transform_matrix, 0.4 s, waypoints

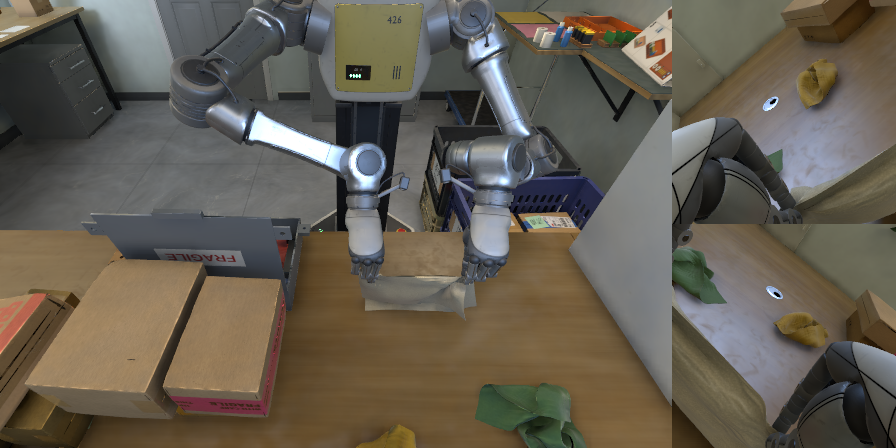R 645 -20 102, 1 0 -100, 100 4 1, 0, tips 17 43 133, 18 59 134, 7 49 68, -11 46 61. L 670 170 136, 1 0 -100, -99 12 -1, 0, tips 17 -43 133, 18 -59 134, 7 -49 68, -11 -47 60. Base. Camera 1099 -71 682, -72 -3 -69, -3 100 -1
right matrix: -0.038 0.999 0.005 0.645 0.999 0.038 0.001 -0.020 0.001 0.005 -1.000 0.102; gripper: 0.000; thumb: 0.017 0.043 0.133; index: 0.018 0.059 0.134; middle: 0.007 0.049 0.068; ring: -0.011 0.046 0.061
left matrix: -0.123 -0.992 0.007 0.670 -0.992 0.123 -0.003 0.170 0.002 -0.007 -1.000 0.136; gripper: 0.000; thumb: 0.017 -0.043 0.133; index: 0.018 -0.059 0.134; middle: 0.007 -0.049 0.068; ring: -0.011 -0.047 0.060
base: 0.000 0.000 0.000

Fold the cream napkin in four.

right matrix: -0.039 0.999 0.010 0.635 0.999 0.039 0.000 -0.021 -0.001 0.010 -1.000 0.102; thumb: 0.018 0.054 0.129; index: 0.019 0.049 0.131
left matrix: -0.121 -0.993 0.008 0.655 -0.993 0.121 -0.002 0.169 0.001 -0.009 -1.000 0.126; thumb: 0.017 -0.052 0.130; index: 0.019 -0.051 0.131; middle: 0.007 -0.048 0.069
base: 0.000 0.000 0.001
